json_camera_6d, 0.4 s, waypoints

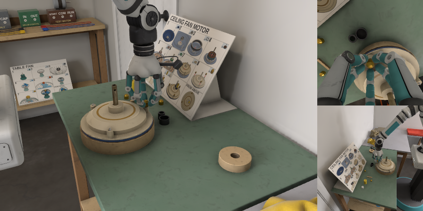R -40 -17 943, 1 89 45, -86 24 -45, 24, tips 0 -20 146, 19 -6 146, 12 16 147, -12 17 146, -19 -6 147. Base. Camera 511, -1 -89 -46
{"arm": {"position": [-0.040, -0.017, 0.943], "rotation": [0.506, 0.385, -0.772, -0.863, 0.240, -0.445], "gripper": 0.024, "thumb": [0.000, -0.020, 0.146], "index": [0.019, -0.006, 0.146], "middle": [0.012, 0.016, 0.147], "ring": [-0.012, 0.017, 0.146], "little": [-0.019, -0.006, 0.147]}, "base": [0.000, 0.000, 0.000]}

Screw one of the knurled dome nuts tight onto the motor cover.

{"arm": {"position": [-0.039, -0.014, 0.945], "rotation": [0.399, 0.422, -0.814, -0.917, 0.189, -0.352], "gripper": 0.001, "thumb": [0.000, -0.014, 0.146], "index": [0.014, -0.005, 0.146], "middle": [0.007, 0.009, 0.147], "ring": [-0.008, 0.011, 0.147], "little": [-0.011, -0.003, 0.147]}, "base": [0.000, 0.000, 0.000]}
